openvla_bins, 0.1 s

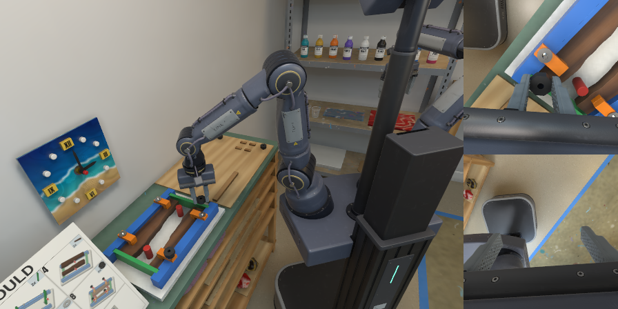R 661 -250 1096, 7 83 56, 98 -17 12, 110. L -102 146 894, 8 82 57, -98 16 -9, 29. Base. Camera 1591, -7 -83 -56

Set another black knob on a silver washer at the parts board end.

128 128 128 128 128 128 255 128 133 125 128 126 126 0 128 128 128
